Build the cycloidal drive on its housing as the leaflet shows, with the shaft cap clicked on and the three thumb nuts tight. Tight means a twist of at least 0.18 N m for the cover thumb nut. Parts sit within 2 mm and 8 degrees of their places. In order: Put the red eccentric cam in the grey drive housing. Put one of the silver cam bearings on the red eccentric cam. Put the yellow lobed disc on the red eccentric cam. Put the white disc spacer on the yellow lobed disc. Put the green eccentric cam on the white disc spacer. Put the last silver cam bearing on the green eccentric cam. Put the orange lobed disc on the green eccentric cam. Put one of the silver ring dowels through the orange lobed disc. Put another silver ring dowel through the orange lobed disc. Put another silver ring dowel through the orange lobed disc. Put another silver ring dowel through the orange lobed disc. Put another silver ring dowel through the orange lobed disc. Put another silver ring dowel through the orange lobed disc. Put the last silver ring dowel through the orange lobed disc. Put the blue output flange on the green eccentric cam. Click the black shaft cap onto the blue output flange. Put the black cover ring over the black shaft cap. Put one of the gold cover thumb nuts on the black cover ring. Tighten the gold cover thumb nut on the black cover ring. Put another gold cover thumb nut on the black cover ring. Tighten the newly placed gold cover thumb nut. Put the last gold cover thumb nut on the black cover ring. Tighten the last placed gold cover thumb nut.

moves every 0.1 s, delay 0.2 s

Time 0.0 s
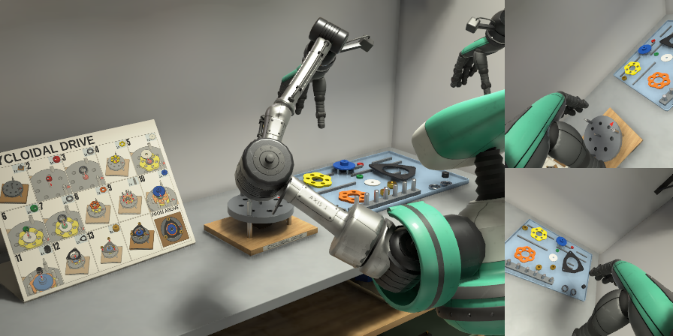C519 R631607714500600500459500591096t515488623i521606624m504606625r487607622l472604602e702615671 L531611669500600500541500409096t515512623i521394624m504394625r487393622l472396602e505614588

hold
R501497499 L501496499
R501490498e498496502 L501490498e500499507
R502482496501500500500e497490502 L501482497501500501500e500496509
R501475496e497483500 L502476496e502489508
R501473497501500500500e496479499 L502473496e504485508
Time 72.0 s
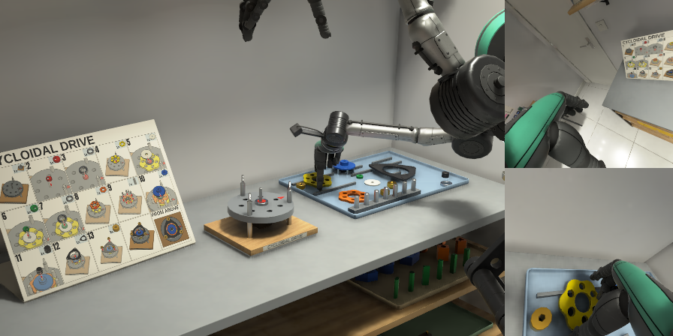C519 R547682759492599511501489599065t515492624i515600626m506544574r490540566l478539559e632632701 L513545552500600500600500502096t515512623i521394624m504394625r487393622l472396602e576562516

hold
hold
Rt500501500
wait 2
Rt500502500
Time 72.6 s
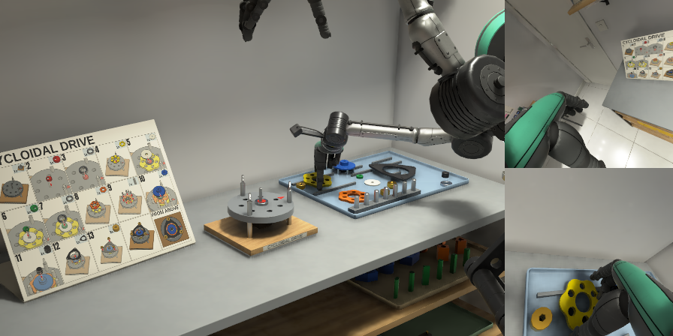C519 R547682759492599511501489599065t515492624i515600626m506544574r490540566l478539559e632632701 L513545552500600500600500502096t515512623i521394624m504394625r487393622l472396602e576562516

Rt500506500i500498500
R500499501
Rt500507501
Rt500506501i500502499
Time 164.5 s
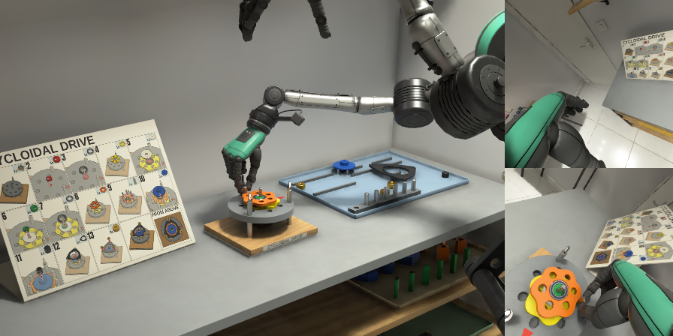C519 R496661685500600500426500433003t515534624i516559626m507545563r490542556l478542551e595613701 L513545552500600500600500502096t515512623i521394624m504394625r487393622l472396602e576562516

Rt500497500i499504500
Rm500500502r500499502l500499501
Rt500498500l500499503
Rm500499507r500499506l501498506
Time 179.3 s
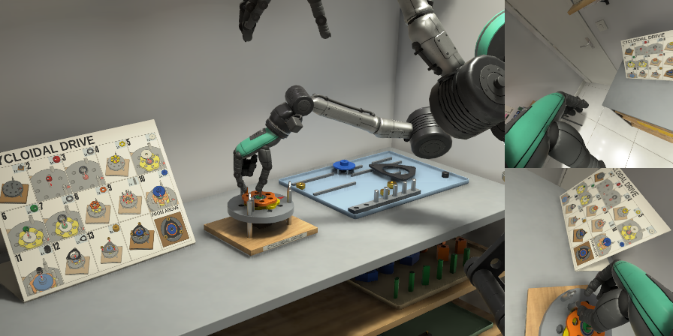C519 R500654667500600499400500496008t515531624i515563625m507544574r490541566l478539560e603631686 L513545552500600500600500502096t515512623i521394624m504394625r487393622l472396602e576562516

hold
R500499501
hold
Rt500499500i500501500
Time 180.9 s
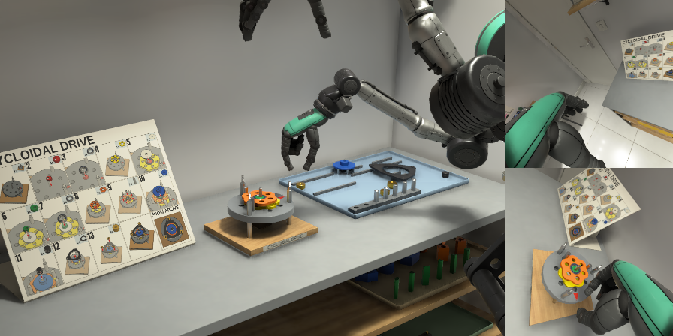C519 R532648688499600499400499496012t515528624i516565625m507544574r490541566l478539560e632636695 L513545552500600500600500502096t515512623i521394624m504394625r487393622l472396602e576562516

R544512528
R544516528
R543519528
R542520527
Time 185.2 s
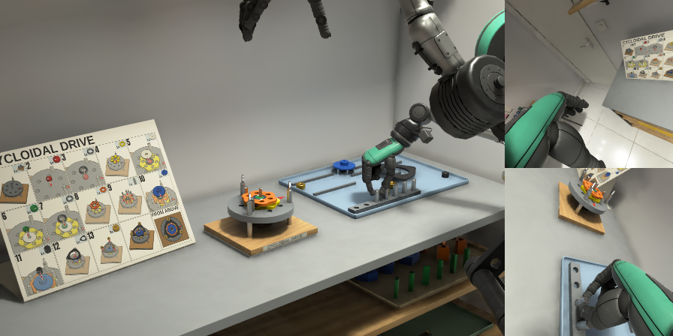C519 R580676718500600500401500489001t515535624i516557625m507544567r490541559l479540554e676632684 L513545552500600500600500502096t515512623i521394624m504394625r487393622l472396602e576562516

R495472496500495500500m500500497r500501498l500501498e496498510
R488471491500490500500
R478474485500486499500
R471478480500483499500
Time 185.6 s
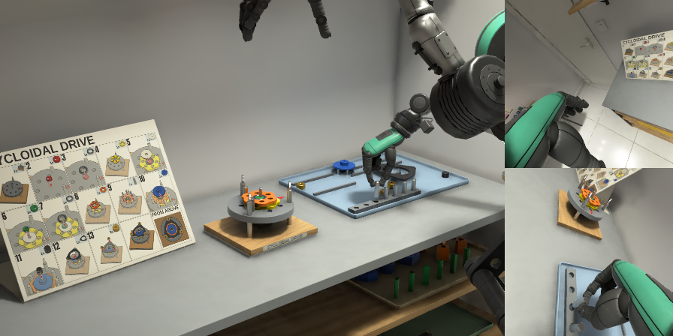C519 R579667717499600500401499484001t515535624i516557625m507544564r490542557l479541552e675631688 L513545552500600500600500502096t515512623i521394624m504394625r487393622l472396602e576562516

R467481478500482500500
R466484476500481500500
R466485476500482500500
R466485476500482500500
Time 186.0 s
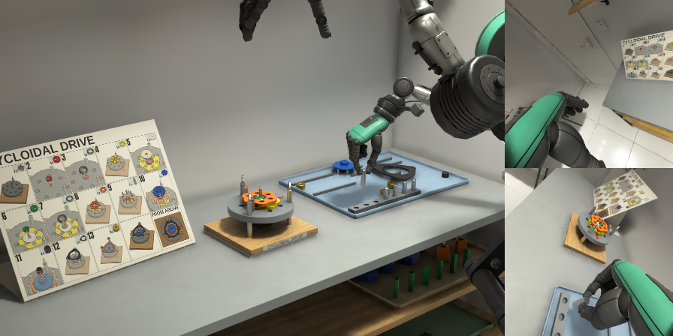C519 R566658709500600500408500460001t515535624i516557625m507544563r490542556l478541551e662629700 L513545553500600500600500502096t515512623i521394624m504394625r487393622l472396602e576562516

R465485476500482501500
R465485476499482501500
R466485476499482500500e455491513
R466485477500482500500e453491508
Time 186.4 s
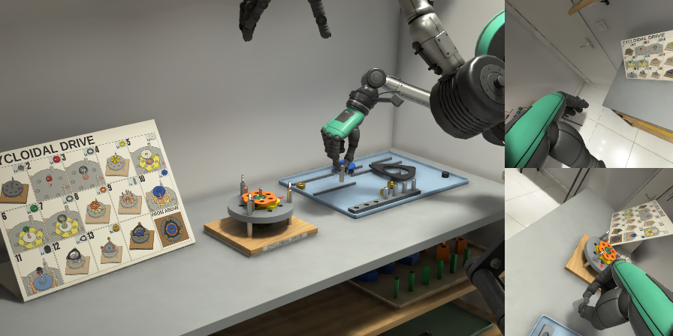C519 R551652698501600501423501437001t515535624i516557625m507544563r490542556l478541551e645625710 L513545552500600500600500502096t515512623i521394624m504394625r487393622l472396602e576562516

R466485477500482501500
R465486476499482501500
R464487476499482501500
R465491476499482501500
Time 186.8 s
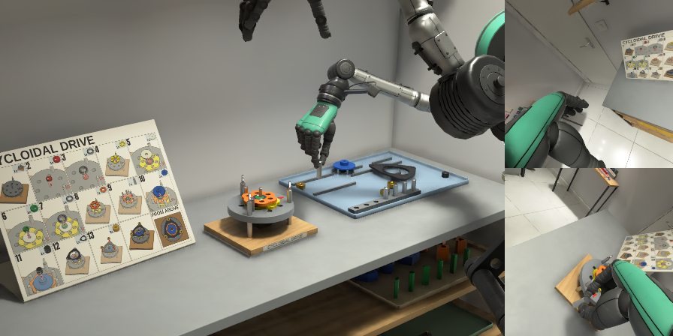C519 R536646688501600501443501418001t515535624i516557625m507544563r490542556l478541551e624620712 L513545552500600500600500502096t515512623i521394624m504394625r487393622l472396602e576562517

R466498476500482501500
R470507479500483501500
R478517485500485501500
R487522491500489501500
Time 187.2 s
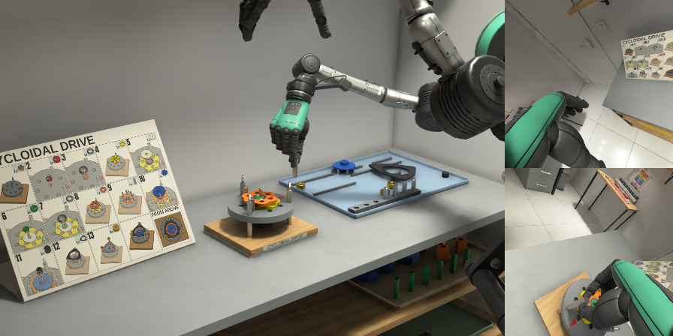C519 R522644678501600500467500406001t515535624i516557625m507544563r490542556l478541551e604617705 L513545552500600500600500502096t515512623i521394624m504394625r487393622l472396602e576562516

R495521496500494500500
R499515499
R501507500
hold
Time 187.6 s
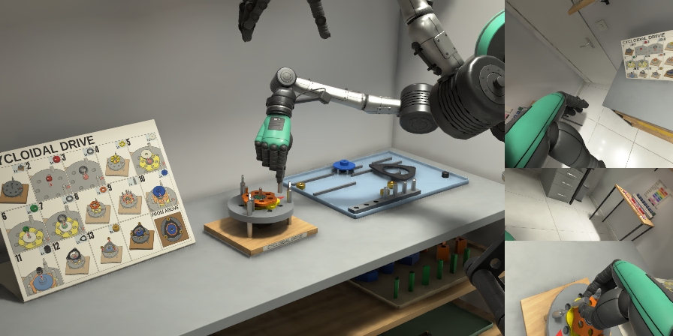C519 R517652675501600500480500402001t515535624i516557625m507544563r490542556l478541551e599617701 L513545552500600500600500502096t515512623i521394624m504394625r487393622l472396602e576562516

hold
hold
hold
R500500500
R500501500
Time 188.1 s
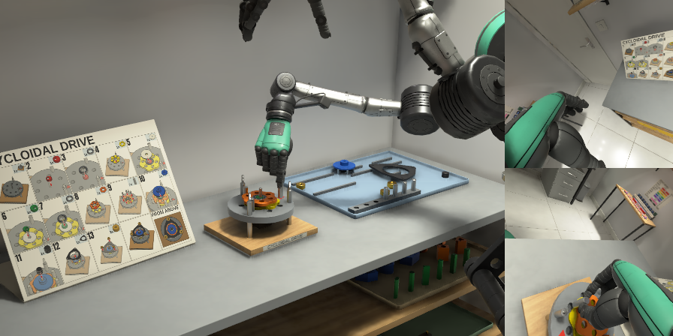C519 R517653675500600500480500402001t515535624i516557625m507544563r490542556l478541551e599617701 L513545552500600500600500502096t515512623i521394624m504394625r487393622l472396602e576562516

R500502499
R500503499
R500503499
R500504500
R500504501
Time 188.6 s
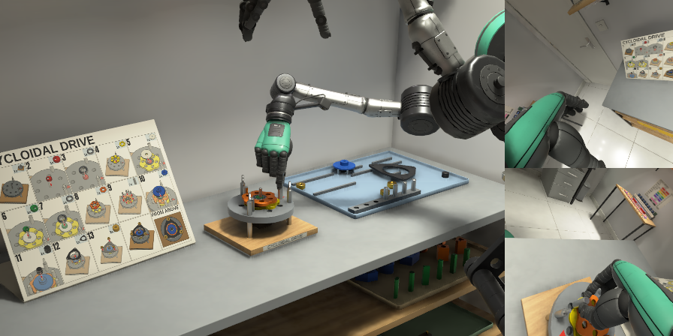C519 R517654675500600500480500402001t515535624i516557625m507544563r490542556l478541551e599618701 L513545552500600500600500502096t515512623i521394624m504394625r487393622l472396602e576562517

R501505501
R501505500
R501504500
R500504500
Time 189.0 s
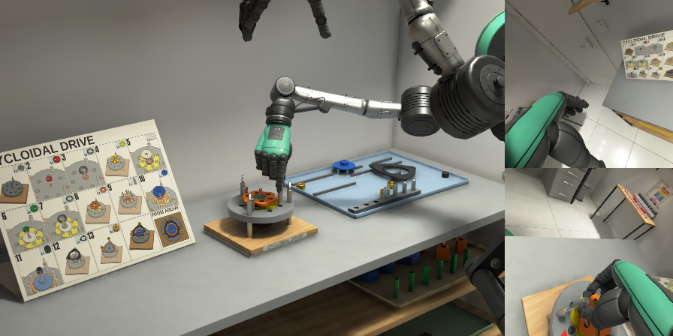C519 R517657675501600500480500402001t515535624i516557625m507544563r490542556l478541551e600618700 L513545552500600500600500502096t515512623i521394624m504394625r487393622l472396602e576562517

R499503500
R499502499
R499502499
R499502499
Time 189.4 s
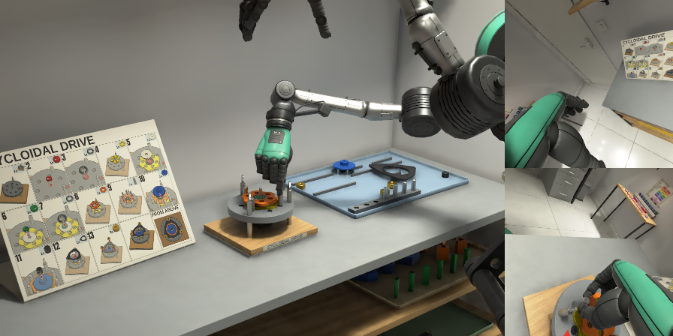C519 R517658675501600500480500402001t515535624i516557625m507544563r490542556l478541551e600619700 L513545552500600500600500502096t515512623i521394624m504394625r487393622l472396602e576562516

R500502500
R501502500
R501502500
R500501500
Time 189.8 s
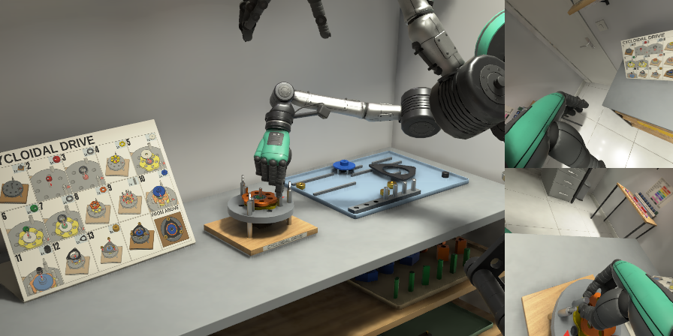C519 R517659675501600500480500402001t515535624i516557625m507544563r490542556l478541551e600619700 L513545552500600500600500502096t515512623i521394624m504394625r487393622l472396602e576562516

R500502500
R500502500
R501502500
hold
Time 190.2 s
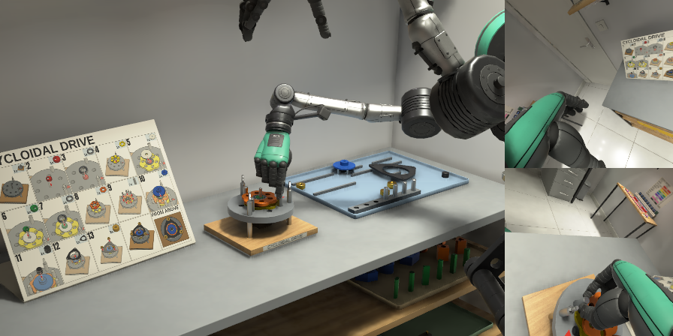C519 R517660675500600500480500402001t515535624i516557625m507544563r490542556l478541551e600619699 L513545552500600500600500502096t515512623i521394624m504394625r487393622l472396602e576562516

hold
R500500500t502508498m500501499r500501499l500501500
hold
hold
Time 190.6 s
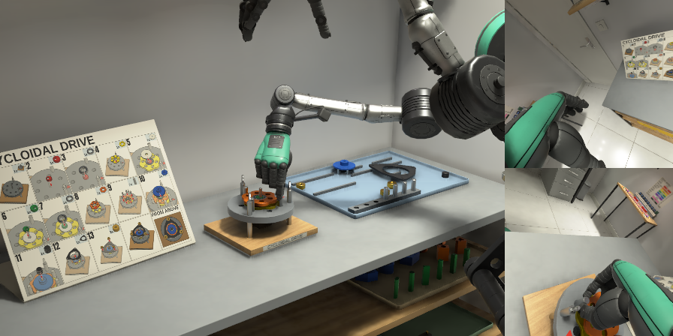C519 R517661675500600500480500402001t515535624i516557625m507544563r490542556l478541551e600619699 L513545552500600500600500502096t515512623i521394624m504394625r487393622l472396602e576562516

Rt501504499i501496499
R500499500t499500500i500499500m500499501r500499500l500499500
Rt499499500i500501500
Rt500498500i500501500
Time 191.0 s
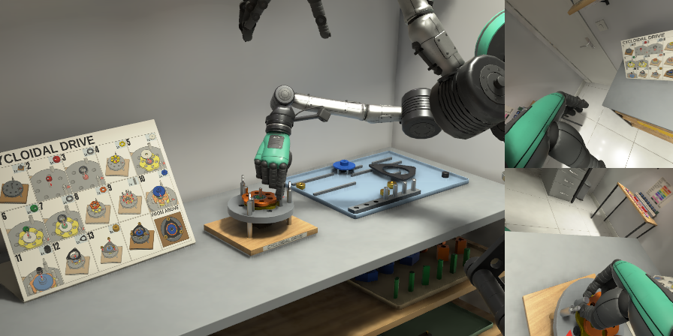C519 R517661675500600500480500402002t516535624i516558625m507545562r490543556l478542551e600619699 L513545552500600500600500502096t515512623i521394624m504394625r487393622l472396602e576562516

Rt500498500i500502500
Rt500497500i499503500
hold
Rt500499500i500503500m500498503r500499504l500500503
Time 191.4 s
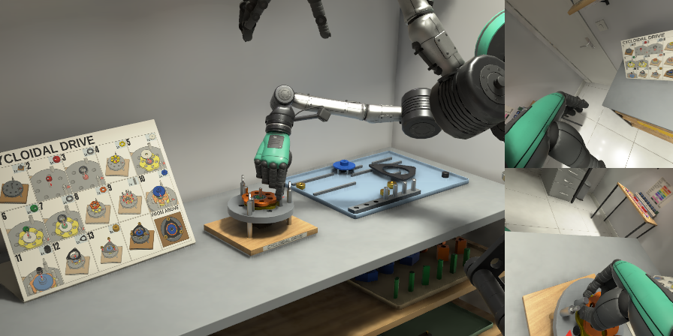C519 R517661675500600500480500402005t515532624i516559626m507544563r490542556l478541551e600619699 L513545552500600500600500502096t515512623i521394624m504394625r487393622l472396602e576562516

Ri500502500m500499507l501499503
Rm499501506r500499507l501498506
Rm499500504l501499504
Rm500500502r500500504l500500503
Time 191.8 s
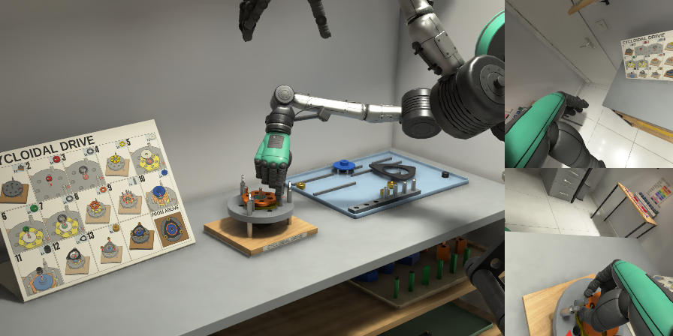C519 R517661675500600500480500402007t515531624i516563626m507543568r490541559l478540554e600619699 L513545552500600500600500502096t515512623i521394624m504394625r487393622l472396602e576562516

Rm500500502l500500502
Rm500500502r500500502
Rm500500502l500500502
R501495500t500497500i500503500m500500502r500500502
R501487500m500500502l501500501
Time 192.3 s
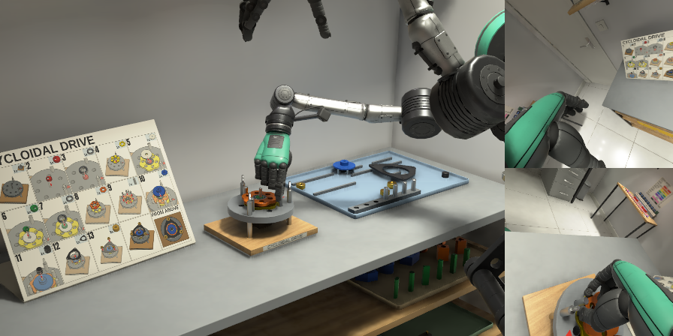C519 R517661675500600500480500402007t515531624i516563626m506543572r490541565l478539558e600619699 L513545552500600500600500502096t515512623i521394624m504394625r487393622l472396602e576562516

R503479503500502501500
R508473509500506500500
R515473518500510500500
R522478526500515500500
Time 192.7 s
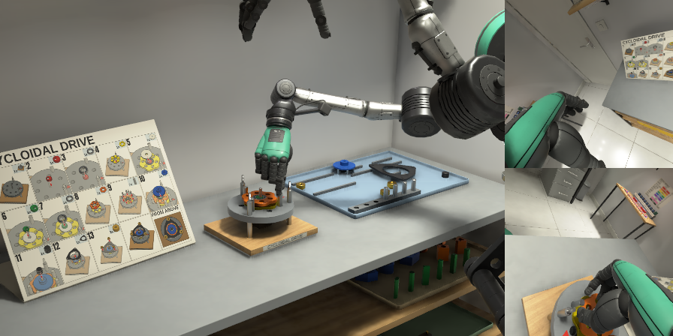C519 R517654676500600500478500403012t515528624i516566626m506543574r490541566l479539559e602618702 L513545552500600500600500502096t515512623i521394624m504394625r487393622l472396602e576562517

R527486532499518500500
R528493535499519500500
R529497535500519500500e543501516
R530500533500519499500
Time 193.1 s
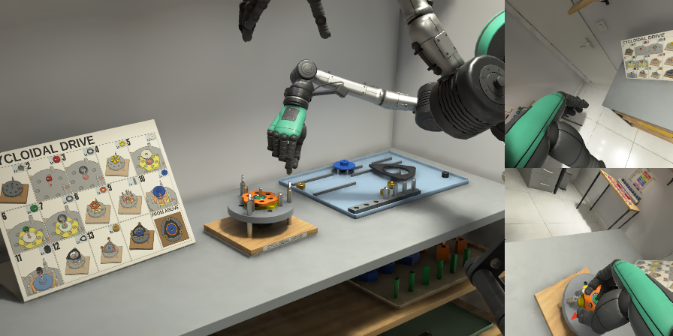C519 R527646687499600500456499410012t515528624i516566626m506543574r490541566l479539559e618618712 L513545552500600500600500502096t515512623i521394624m504394625r487393622l472396602e576562517

R532502532500519499500
R534505531500518499500
R535508528500518500500
R536511525500519500500
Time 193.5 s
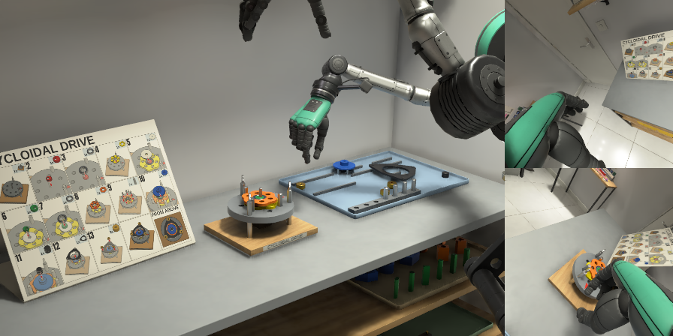C519 R540647702500600500432500426012t515528624i516566626m506543574r490541566l479539559e637619715 L513545552500600500600500502096t515512623i521394624m504394625r487393622l472396602e576562516

R538514522500519499500
R539517520500519499500
R539519517500519499500
R539520515500519499500
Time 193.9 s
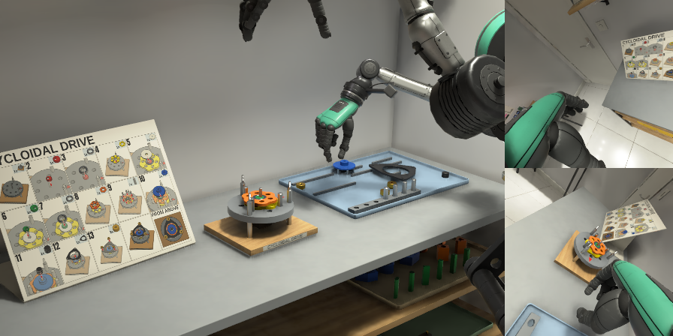C519 R556651712499600500415499448012t515528624i516566626m506543574r490541566l479539559e656625708 L513545552500600500600500502096t515512623i521394624m504394625r487393622l472396602e576562516

R539520513500518499500
R538521512500518500500
R535521512500518500500
R532520511500517499500
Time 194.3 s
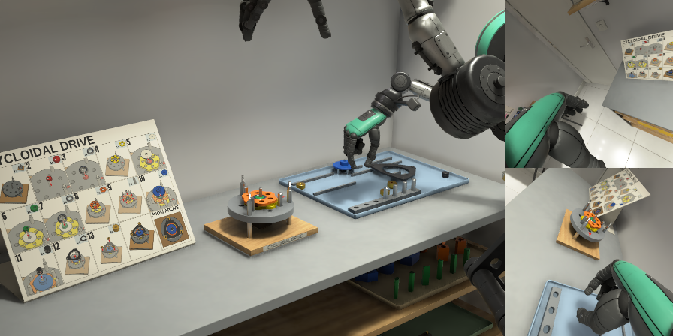C519 R573660719500600500404500474012t515528624i516566626m506543574r490541566l479539559e672628694 L513545552500600500600500502096t515512623i521394624m504394625r487393622l472396602e576562516

R525518508500512499500
R518516506500506500500
R510512504500502500500
hold
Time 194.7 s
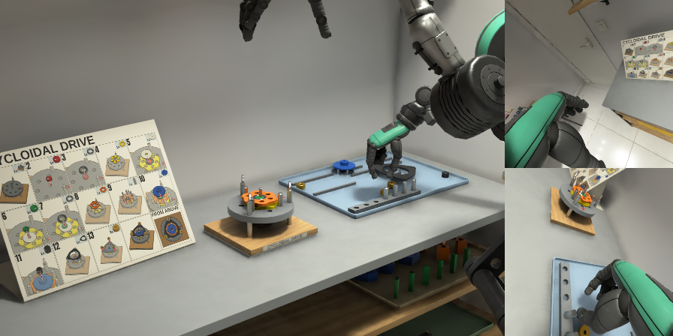C519 R585668723500600500400500495012t515528624i516566626m506543574r490541566l479539559e680629684 L513545552500600500600500502096t515512623i521394624m504394625r487393622l472396602e576562516

hold
hold
hold
hold
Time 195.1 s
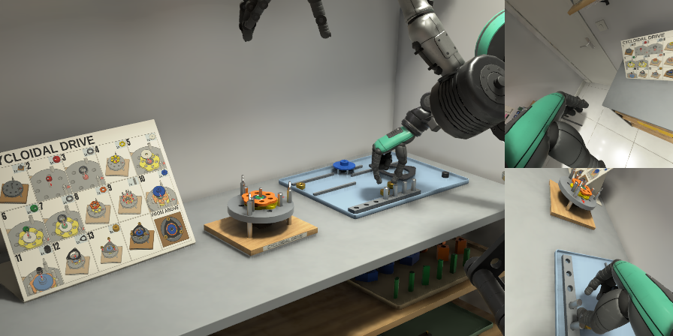C519 R587670723500600500400500496012t515528624i516566626m506543574r490541566l479539559e681629683 L513545552500600500600500502096t515512623i521394624m504394625r487393622l472396602e576562516

R500503499
R500507499
R501509500
R500509500
R500509500
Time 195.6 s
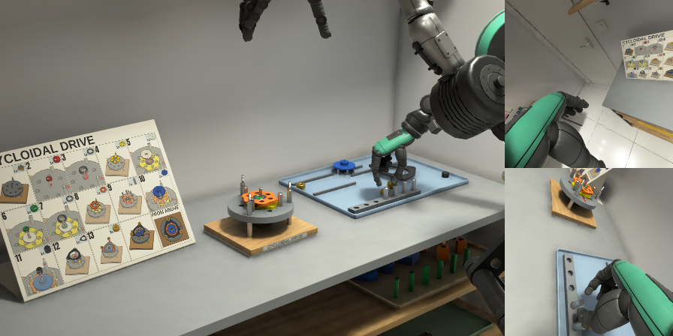C519 R587672723500600500400500495012t515528624i516566626m506543574r490541566l479539559e681629682 L513545552500600500600500502096t515512623i521394624m504394625r487393622l472396602e576562516

R500509500
hold
R500502500
hold
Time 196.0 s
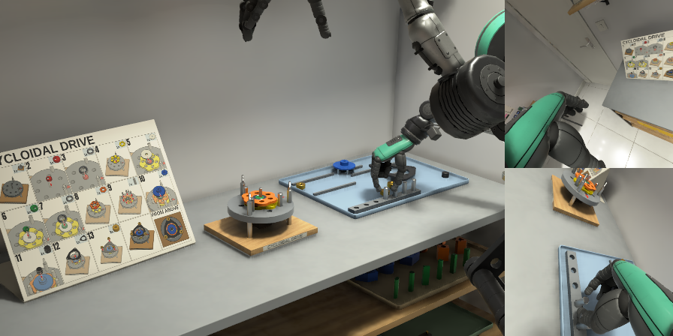C519 R587676723500600499400500495012t515528624i516566626m506543574r490541566l479539559e680630682 L513545552500600500600500502096t515512623i521394624m504394625r487393622l472396602e576562516

hold
Rt500504500i500497500
Rt500506500i500494500
hold
Rt500505500i500494500
Rt500504500i501494500
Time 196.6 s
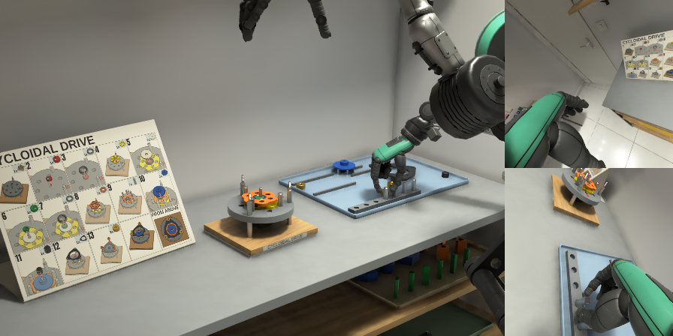C519 R587676723500600500400500495006t515532624i516562626m506543574r490541566l479539559e680630681 L513545552500600500600500502096t515512623i521394624m504394625r487393622l472396602e576562516

Rt500504500i501494500
Rt500501499i500497499
Rt500506498i500493497m500500499r500500498l500500499
Rt500509497i501491496m500500497r500500497l500500497
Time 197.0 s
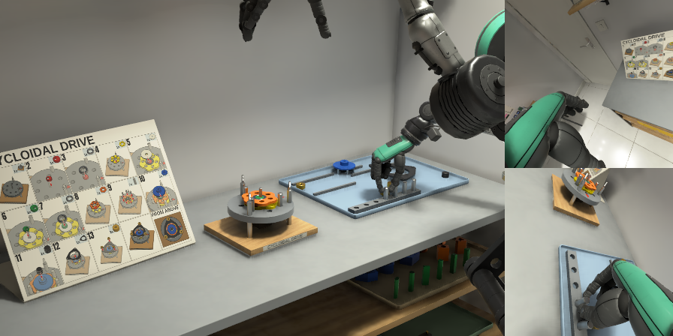C519 R587676723500600500400500495001t515534625i516558627m506543574r490541566l479539559e680630682 L513545552500600500600500502096t515512623i521394624m504394625r487393622l472396602e576562516

Rt501510497
Rm500500497r500500497
Rm500500497r499500497l501500498
Rm500500497l501501498
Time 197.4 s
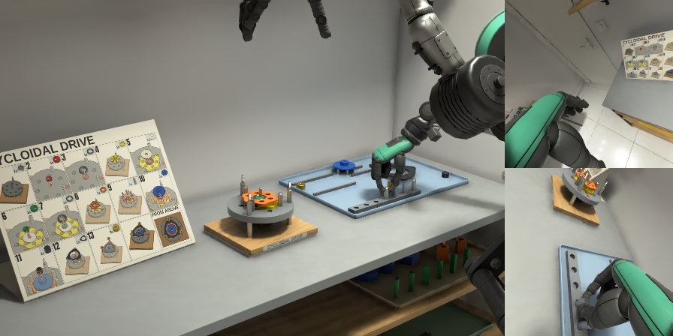C519 R587676723500600500400500495000t515535624i516557625m506543571r491540563l479539557e680630681 L513545552500600500600500502096t515512623i521394624m504394625r487393622l472396602e576562516

R500498500m500500497r500500497l501501498
R500492500m500500497l500500498
R499484499501501500500m500500497r500501497l500500498
R492479495500503500500
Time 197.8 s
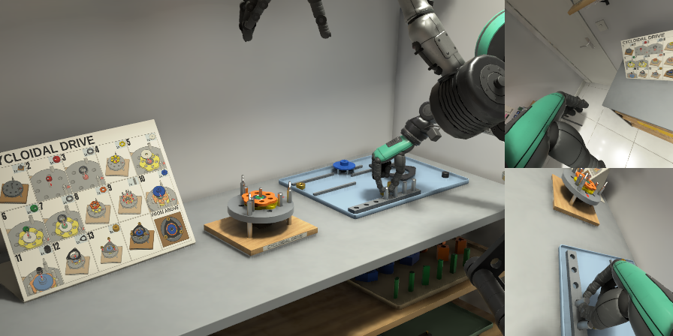C519 R587676723500600500400500496000t515535624i516557625m507544568r490541560l479540555e681630682 L513545552500600500600500502096t515512623i521394624m504394625r487393622l472396602e576562516

R483477491500506500500m500500497r500501498l500501498
R470480484500511500500e482512501
R461483479500516500500m500501498r500501498e473518499
R456486476500518500500e466520499
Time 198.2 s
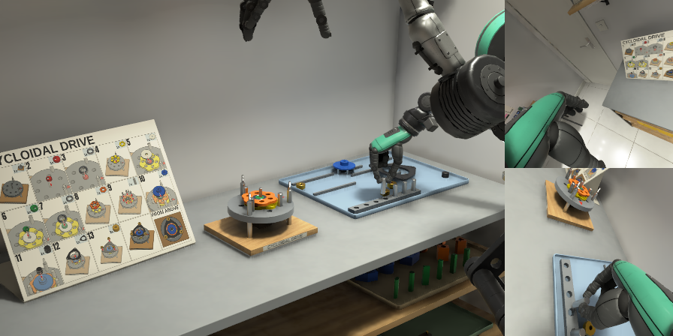C519 R582667721500600500400500502000t515535624i516557625m507544565r490541558l479541552e677632683 L513545552500600500600500502096t515512623i521394624m504394625r487393622l472396602e576562516

R454487476500519500500m500501499r499501499l500501499e460519499
R454488476500519500500
R454488475500519501500
R454489475500519501500
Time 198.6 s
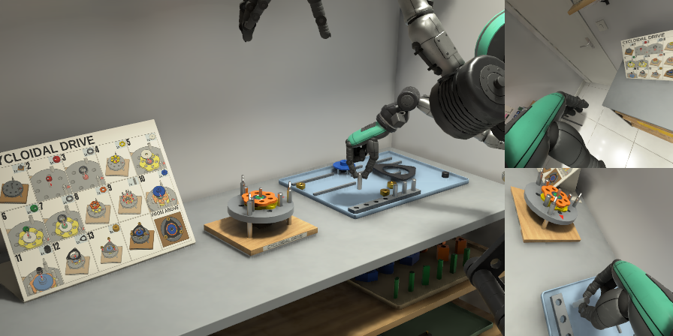C519 R563661710501600500404501529001t515535624i516557625m507545563r490542556l478541551e660640682 L513545552500600500600500502096t515512623i521394624m504394625r487393622l472396602e576562516

R454488476500518500500
R454488476500518500500
R454489476500519501500
R455489476500519501500
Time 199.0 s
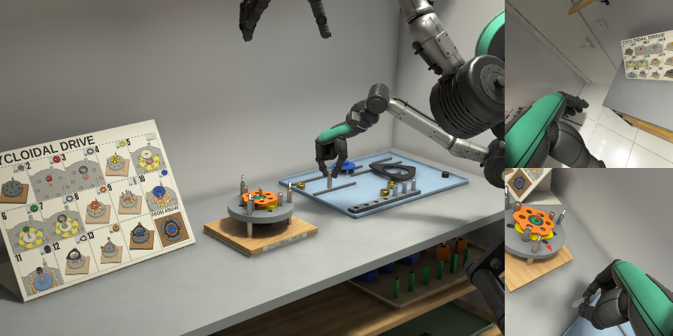C519 R543657700501600500415501553001t515535624i516557625m507545563r490542556l478542551e637644679 L513545552500600500600500502096t515512623i521394624m504394625r487393622l472396602e576562516

R457489477500518500500
R461491479500515500500e454488492
R467495482500513500500e464487498
R476500488500508501500
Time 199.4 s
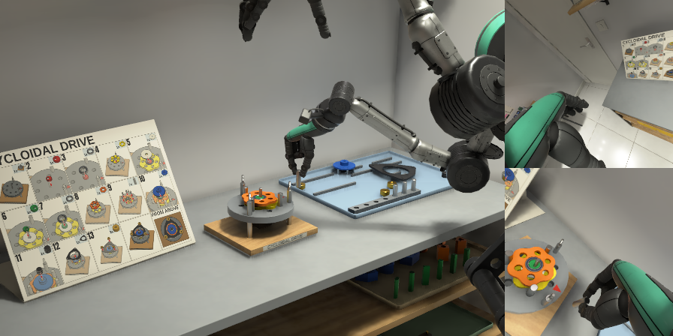C519 R524652690501600500433501574001t515535624i516557625m507545563r490542556l478542551e615641673 L513545552500600500600500502096t515512623i521394624m504394625r487393622l472396602e576562516

R484504492500503501500
R493503496
hold
hold
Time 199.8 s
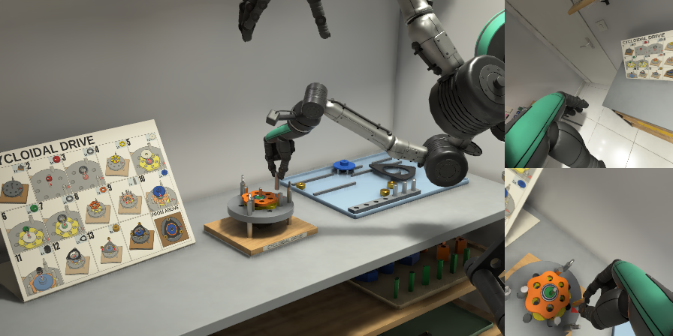C519 R515653685500600500441500581001t515535624i516557625m507545563r490542556l478542551e607638671 L513545552500600500600500502096t515512623i521394624m504394625r487393622l472396602e576562516

hold
R500500500
hold
hold
hold
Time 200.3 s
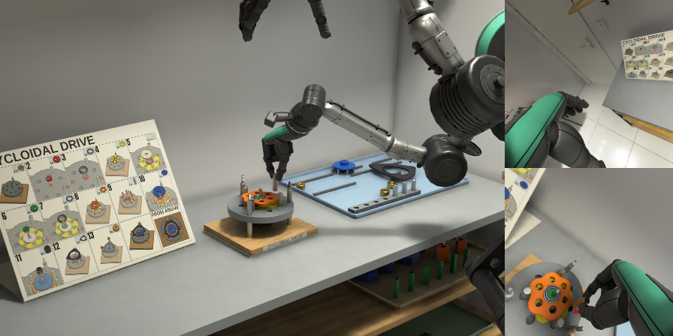C519 R514653685500600500440500580001t515535624i516557625m507545563r490542556l478542551e608638671 L513545552500600500600500502096t515512623i521394624m504394625r487393622l472396602e576562516

hold
R501501500t502509498
R501503500
R501503500
R501503500
R501504500
